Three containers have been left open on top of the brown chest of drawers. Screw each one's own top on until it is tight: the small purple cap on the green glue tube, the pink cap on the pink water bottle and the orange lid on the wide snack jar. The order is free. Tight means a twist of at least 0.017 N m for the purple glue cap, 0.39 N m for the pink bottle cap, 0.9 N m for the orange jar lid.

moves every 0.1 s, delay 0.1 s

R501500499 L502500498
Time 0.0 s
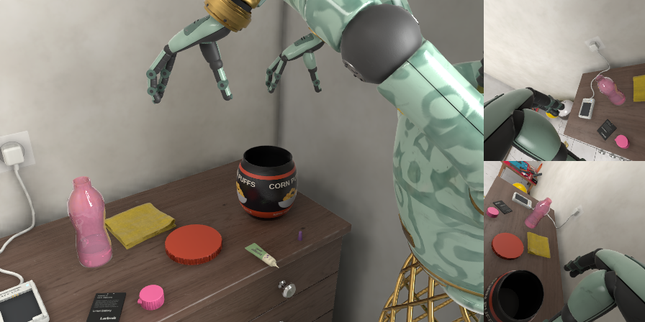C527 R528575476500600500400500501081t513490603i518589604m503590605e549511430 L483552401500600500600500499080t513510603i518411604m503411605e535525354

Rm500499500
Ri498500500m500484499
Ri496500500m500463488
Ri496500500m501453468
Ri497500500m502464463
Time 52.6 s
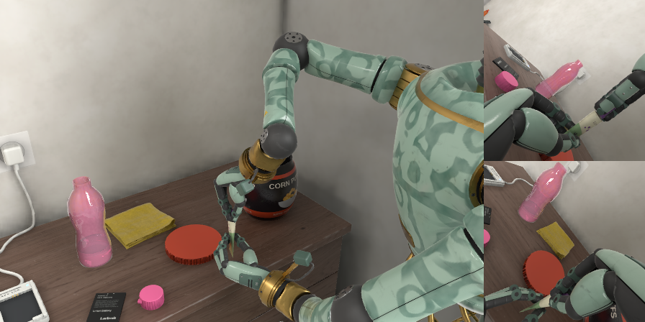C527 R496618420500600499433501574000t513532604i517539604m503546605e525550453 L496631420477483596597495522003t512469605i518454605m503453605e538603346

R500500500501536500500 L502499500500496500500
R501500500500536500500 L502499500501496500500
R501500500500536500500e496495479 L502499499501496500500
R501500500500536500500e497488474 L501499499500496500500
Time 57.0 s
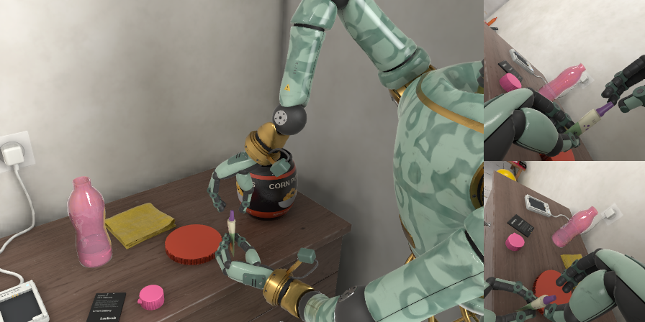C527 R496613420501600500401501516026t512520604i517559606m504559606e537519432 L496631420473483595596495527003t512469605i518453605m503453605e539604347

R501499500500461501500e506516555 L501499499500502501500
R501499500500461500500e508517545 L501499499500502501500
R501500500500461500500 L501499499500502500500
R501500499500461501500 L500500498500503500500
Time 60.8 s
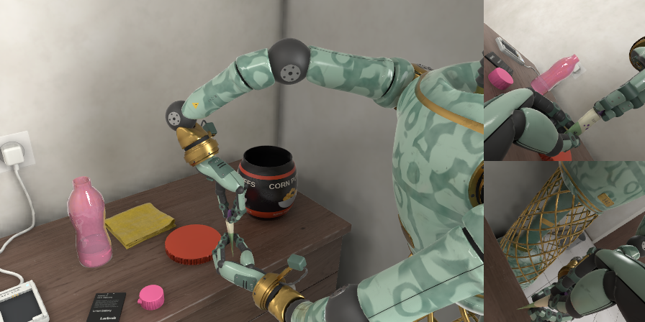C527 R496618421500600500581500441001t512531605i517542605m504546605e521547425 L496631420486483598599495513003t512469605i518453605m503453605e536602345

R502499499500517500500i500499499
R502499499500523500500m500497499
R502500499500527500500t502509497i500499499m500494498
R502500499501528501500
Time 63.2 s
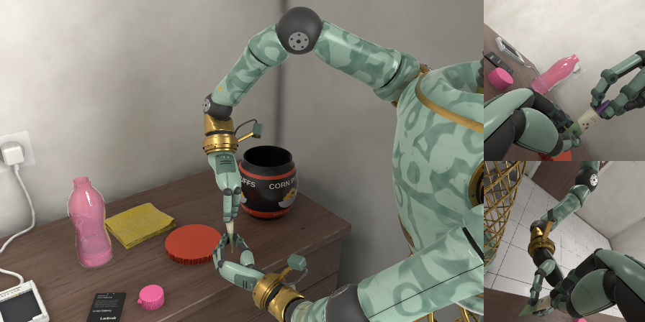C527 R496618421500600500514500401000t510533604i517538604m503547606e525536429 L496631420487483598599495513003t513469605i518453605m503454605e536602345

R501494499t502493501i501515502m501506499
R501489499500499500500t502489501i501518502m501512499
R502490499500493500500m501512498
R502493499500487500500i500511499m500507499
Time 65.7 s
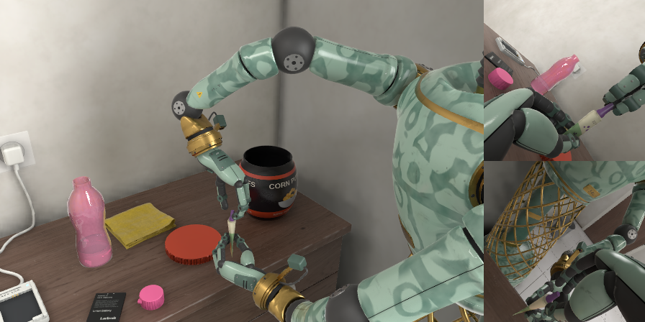C527 R496615421500600500571500430023t512522605i518557606m503557605e522543425 L496631420486483598599495513003t512469605i518454605m503453605e536602345

hold
R502501499
Lt502491498
hold
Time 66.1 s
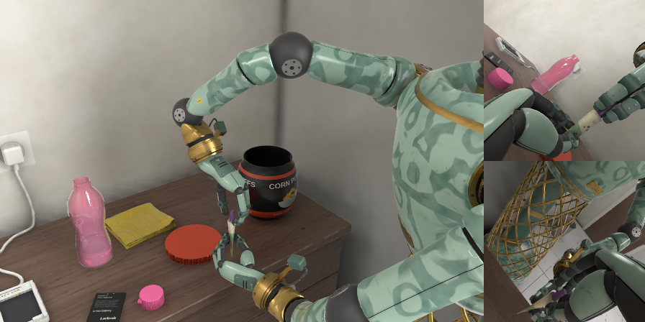C527 R496617421500600500571500430023t512522605i518557606m503557605e522544425 L496631420486483598599495513003t512469605i518454605m503453605e536602345

Rt501507500i500496500m500497501
Rt501508499i500497500m500494498
Rt501508499i500497500m500494498
Rt501509498i500497500m500494497
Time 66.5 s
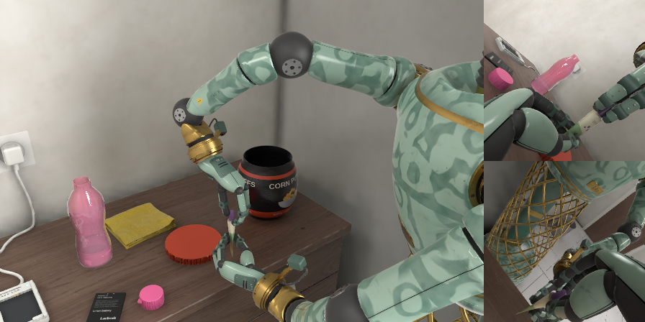C527 R496617421500600501571500430016t513526605i518554606m503555605e522544425 L496631420486483598599495513003t512469605i518454605m503453605e536602345

Rt501508499i500497500m500495498
Rt501507499i500497500m500495499
Rt501506499i500497500m500495499
Rt501509497i500497500m501495498
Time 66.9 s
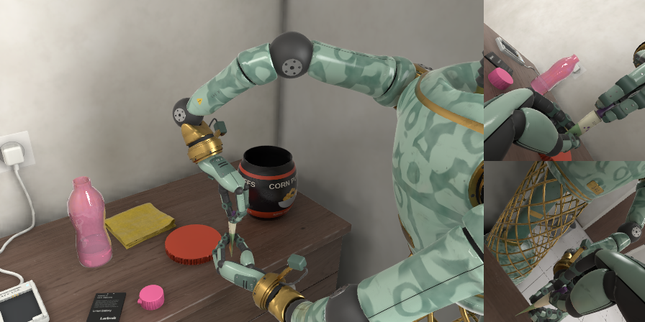C527 R496617421500600501571500430003t514534604i518552606m503548602e522544425 L496631420486483598599495513003t512469605i518454605m503453605e536602345

Rt501511496m501495498
Rt500511496i500497500m501494497
Rt500512495
Rm500494496
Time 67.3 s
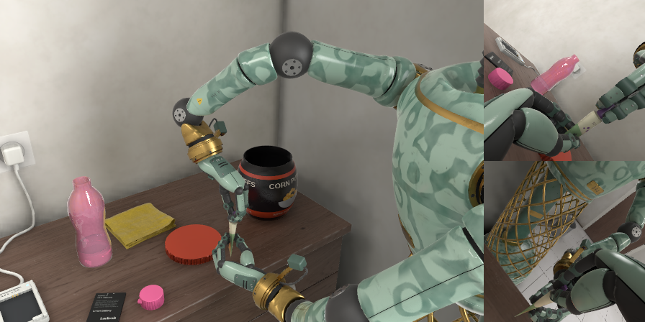C527 R496617421500600501571500430000t515538603i519552607m504544602e522544425 L496631420486483598599495513003t512469605i518454605m503453605e536602345

Rt499510495m500494497
hold
R502500499499502500500
R502499499499505500500t498499500m500499500
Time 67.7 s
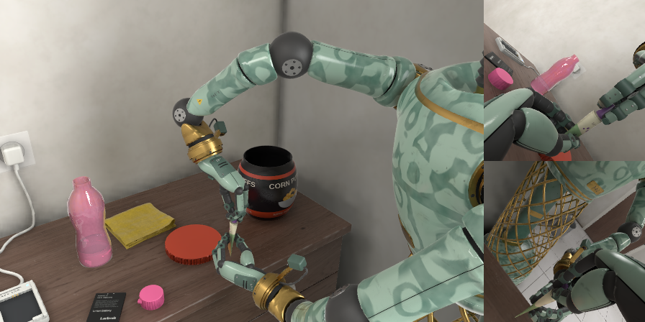C527 R496617421500600501571500430000t514540602i519553607m504540599e522544425 L496631420486483598599495513003t512469605i518454605m503453605e536602345

R502499499500509501500m500498499 Lt503490497i499505498m501504498
R502499499500514500500t497499500
R502500499500518500500e501495508
R501500499500521500500t498503499m500498499
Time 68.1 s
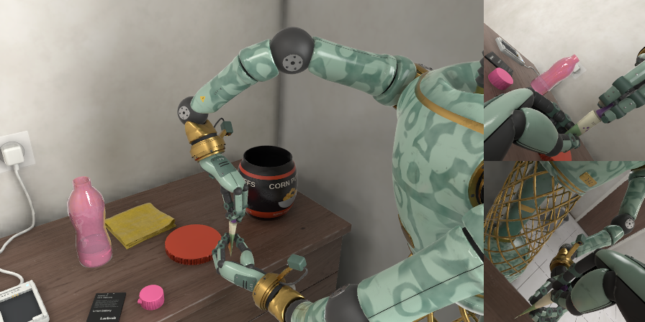C527 R497617421500600500561500421000t514537603i519551607m504539599e522542426 L496631420486483598599495513003t512469605i517454605m504453605e536602345

R501499499500523500500t499504499
R502499499501522500500m500499500
R502500499501516500500t499503499m500500499
Rt500504498m500500499
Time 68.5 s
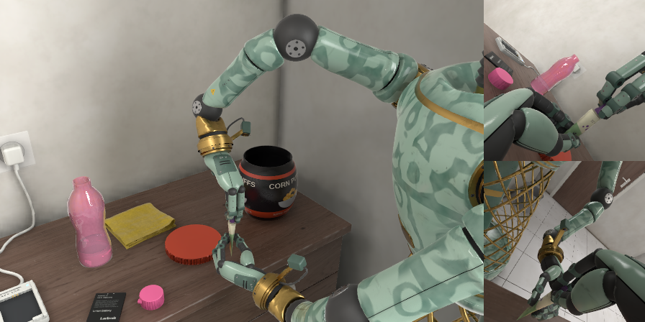C527 R497617421500600500532500405000t513537603i519550607m504539600e524538428 L496631420487483598599495513003t512469605i517454605m504453605e536602345

Rt500506497
R501500499500500500500
R501496499t500502499i500499500
R502490499t500499501i500501500m500500501
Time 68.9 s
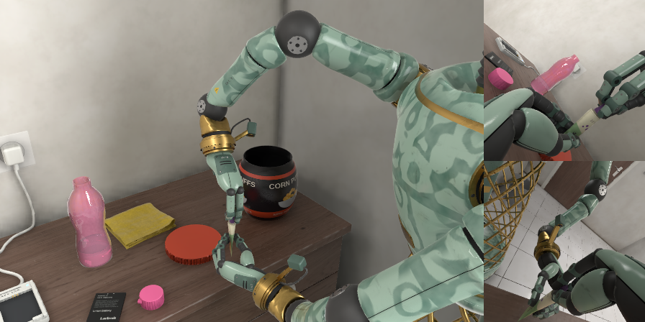C527 R497617421500600500526500403000t513538602i519551607m504540599e524537428 L496631420486483598599495513003t512469605i517454605m504453605e536602345

R502487499t500497501i500502500m500502501
R501487499t499496500i500503499m500503500
R501491499t499492500i500507499m500508501
Rt499484501i499511499m500517504
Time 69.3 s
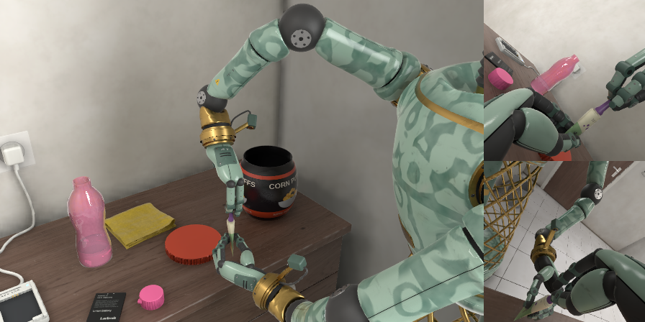C527 R497613421500600500526500403000t514536603i519552607m504541600e526534428 L496631420486483598599495513003t513469605i517453605m504454605e536602345

Rt500485501i499508499
Rt500489501m500511503
Rm500506502
Rt500497500i500499500
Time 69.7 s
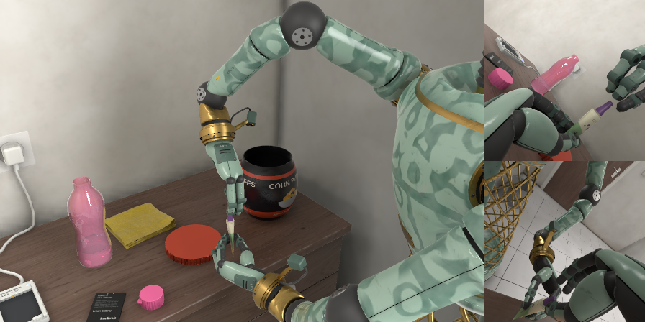C527 R497612421500600500526500403026t513521604i518561605m504557604e526533427 L496631420486483598599495513003t513469605i517453605m504454605e536602345

Rt500497501i500502501m500501500
Rt500490502i499510502m500489493
Rt500481501i497520500m501480479
Rt500476499i495523498m501480468
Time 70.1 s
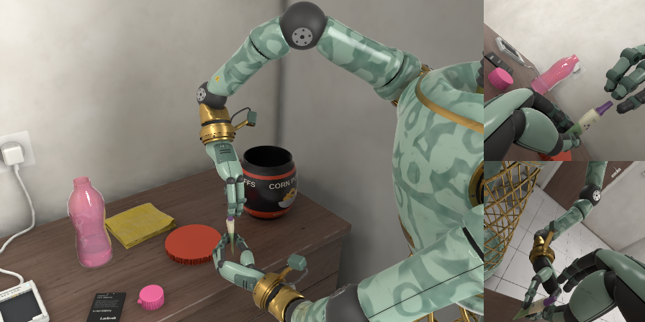C527 R497612421500600500526500403033t513516605i518565607m504557603e526533427 L496631420486483598599495513003t513469605i517453605m504454605e536602345

Rt500479497i496518496m502487470
Rm501495481 Lm499502499
Rm500499490
Rm500500494
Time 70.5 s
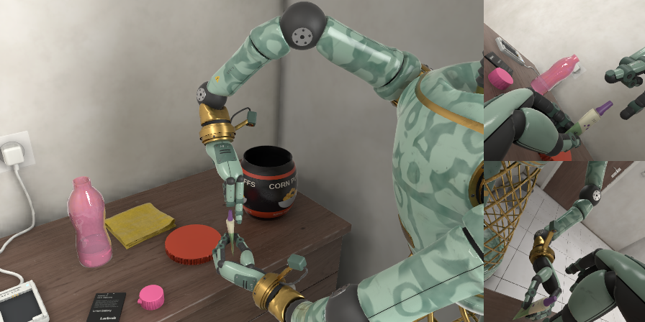C527 R497612421500600500526500403058t513492604i513587605m505536569e526534427 L496631420486483598599495513003t513469605i517453605m504454605e536602345

Ri500503499
hold
hold
hold
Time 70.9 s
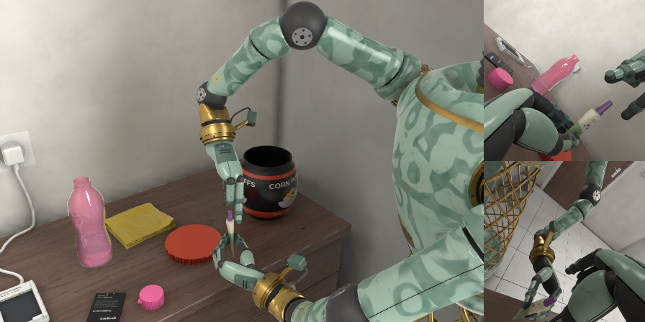C527 R497612421500600500526500403060t513489603i513587605m505537563e526534427 L496631420486483598599495513003t513469605i517453605m503454605e536602345

hold
Lt501490497
hold
hold
hold
